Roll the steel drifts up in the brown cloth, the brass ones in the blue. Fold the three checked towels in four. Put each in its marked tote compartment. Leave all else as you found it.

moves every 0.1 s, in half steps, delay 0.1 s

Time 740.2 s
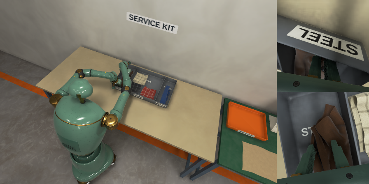C552 R491813558516591537592500461034e491772467 L472819520527593525409516538008e385767507

hold
hold
hold
hold
hold
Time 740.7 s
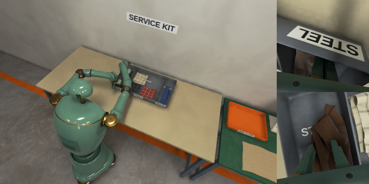C552 R491813558516591537592500461034e491772467 L472819520527593525409516538003e385767507

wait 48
L500490500503500496500
L502484500503500494500
L502480500503500494500
L502478500503498494500
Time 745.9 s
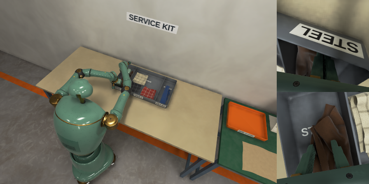C552 R491813558516591537592500461034e491772467 L473817520529592527409518538003e384766508

L504470501503498492500
L508464499503498492500
L508460499503500494500
L506460501505500495500
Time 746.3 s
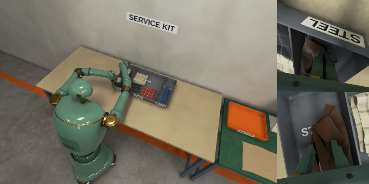C552 R491813558516591537592500461034e491772467 L474811520533590529410521538003e383764508

L506458501505498493500
L506462501503498492500
L504476501
hold
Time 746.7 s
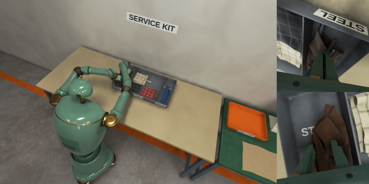C552 R491813558516591537592500461034e491772467 L475803521537587532411524538003e383760507

L500498498
hold
hold
Re502492498
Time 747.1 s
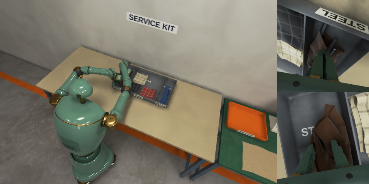C552 R491813558516591537592500461034e491772467 L475803521537587532411524538003e383759507

Re502482498
Re500474498
Re498472498
R500498498e496472497
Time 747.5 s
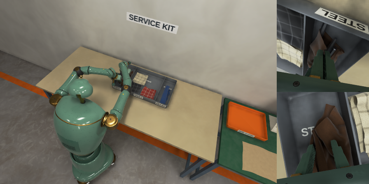C552 R491813558516591537592500461034e491768467 L475803521537587532411524538003e383759507

Re494474497
Re490474498
Re488474498
R500496500e486476498
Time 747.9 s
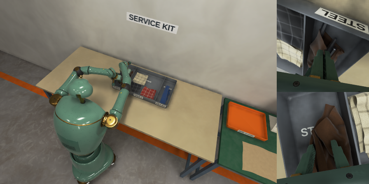C552 R491813558516591537592500461034e490763466 L475803521537587532411524538003e383759507

Re484478499
R500496498500500498500e486478500
R496496499500500498490e484484498
R491498503500500500490
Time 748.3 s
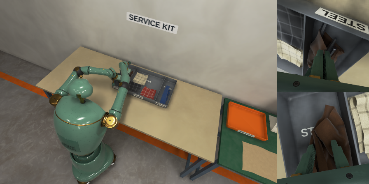C552 R491813558516591537592500461034e487758466 L475803521537587532411524538003e383759507

R487502504
R491508503
R498508502
hold
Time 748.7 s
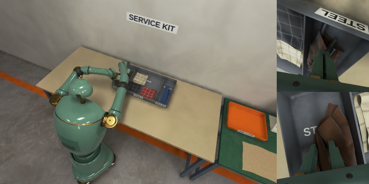C552 R489814559516592537592500461024e484758467 L475803521537587532411524538003e383759507

hold
R498498498500500500503
hold
hold
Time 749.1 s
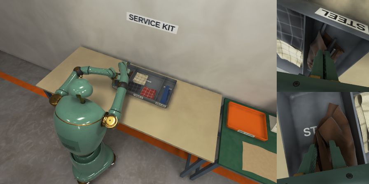C552 R489815559516591537592500461027e484759467 L475803521537587532411524538003e383759507

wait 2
R500496498500500500493
R500494498500500500489e506504499
hold
R500496500
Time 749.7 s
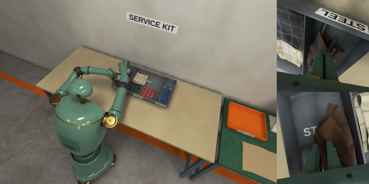C552 R489814559516592537592500461016e485759467 L475803521537587532411524538003e383759507

hold
R498498498
hold
hold
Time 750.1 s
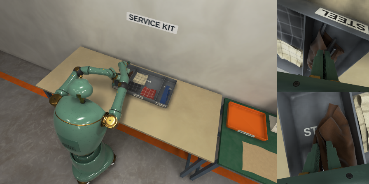C552 R489814559516592537592500461016e485759467 L475803521537587532411524538003e383759507

hold
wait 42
R500498500500500500495
hold
hold
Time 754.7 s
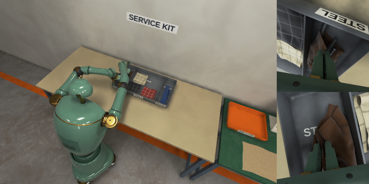C552 R489814560516592537592500461011e485759467 L475803521537587532411524538003e383759507

R498498498
R498498498502500500497
hold
R500498498500500500503
hold
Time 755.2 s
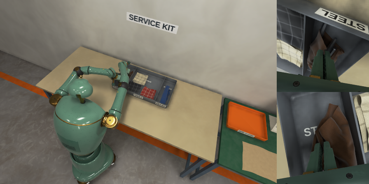C552 R489814559516591538592500461007e485759467 L475803521537587532411524538003e383759507

R498498500500500500497
R500498500
R500498498500500500504
hold
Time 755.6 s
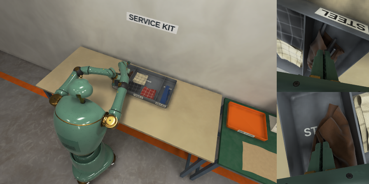C552 R489814560516591537592500461003e485759467 L475803521537587532411524538003e383759507

hold
R500498500500500500495
hold
R498500498
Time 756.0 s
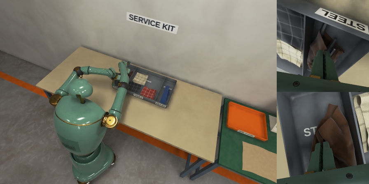C552 R489814560516591537592500461004e485759467 L475803521537587532411524538003e383759507

hold
hold
hold
R502482500504500503500 L498494498
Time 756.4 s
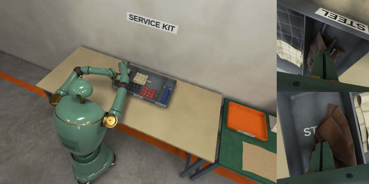C552 R489814559516591537592500461002e485759467 L475803521537587532411524538003e383759507

R504466499509500506500e532480487 L499492496502500498500
R504460499511500506500e537480486 L499490496
R504460499511500506500e532482487 L499490496502498500500
R502462500509500506500e527484486 L498490498502498500500
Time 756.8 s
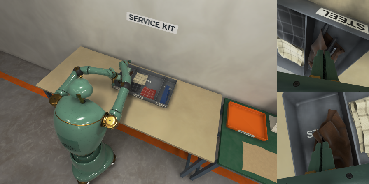C552 R490807559513589543592505461002e490756465 L475801520538587533411525538003e382759507

R504462501509500506500e523484485 L498490498502500498500
R504462501509502506500e517480484 L498490498502500498500
R504460499509502507500 L498488498504500499500
R502460498509500506500 L499476496
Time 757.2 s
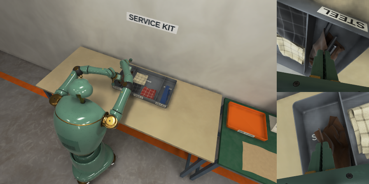C552 R491799560510587549591512461002e495752462 L475799520538586534411524538003e382757507

R500460498512500502500 L499464496504498499500
R500460498512502500500 L499460496504498499500
R500458498510502502500 L499458496504498499500
R500458498510502502500 L499458496504498499500
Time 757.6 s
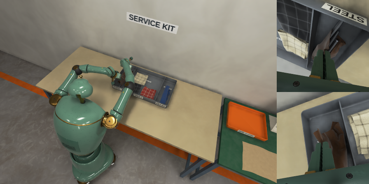C552 R491790560509582556591517462002e498747458 L475792520538584537411524538003e382753506

R500458498510502502500 L499458496505500497500
R500458498510500502500 L499458496505500497500
R500462498510500500500e502474484 L498460498504498499500
R500476498e500482490 L499474496
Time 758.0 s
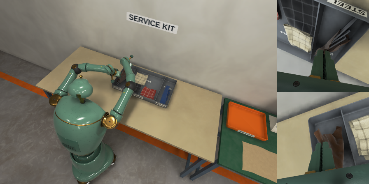C552 R491782560508578562590520462002e500743455 L475784519540583540411524538003e381749504

hold
hold
hold
hold
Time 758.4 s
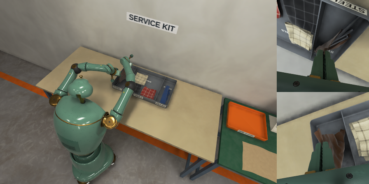C552 R491780560509577563590521462002e500741454 L475782519539582541410524537003e382747503

hold
hold
hold
hold
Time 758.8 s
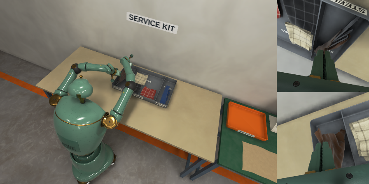C552 R491780560509577563590520462002e500741454 L475782519539582541410524537003e382747503

hold
R503486494504502501500 L503484496500500498500
R507474493506502501500 L507472495503500496500
R509468491506502501500 L507466491503500494500
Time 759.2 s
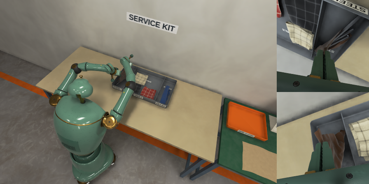C552 R492778559509576564590521462002e501741454 L475780519540582541411525537003e382747503

R507472491506502501500 L506466491
R507472493508502501500 L505466493501498496500
R509470491508500501500 L507466493503498496500
R507468493506500501500 L507464495503500496500
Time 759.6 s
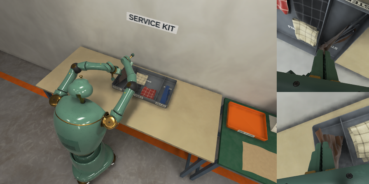C552 R494772558509573568589524462002e503738450 L477773518542580542411527537003e383744501

R505464497504500501500 L505462495501500496500
R502464498504502501500 L503464496501500496500
R503462496504502503500 L503464496501500496500
R503462496506500503500 L503462496501500496500
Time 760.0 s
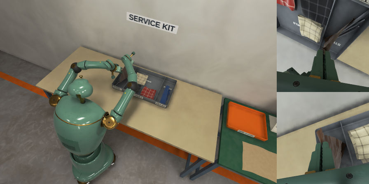C552 R495765557509571570589526462002e504736449 L478766517544579543412529537003e384741499

R503468496e497488491 L503466496501500496500
R502480498 L500480498
hold
hold
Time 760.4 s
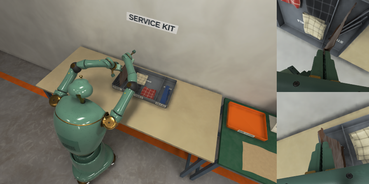C552 R496759557509569571589527463002e503734448 L479760517546578543412531537003e384738498

hold
L500498498
hold
hold
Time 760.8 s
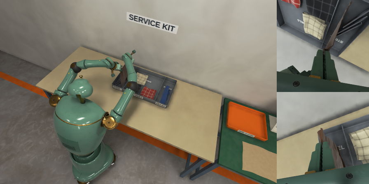C552 R496760557509569571589527463002e503734448 L479760517546578543412531537003e384738498

hold
hold
hold
hold
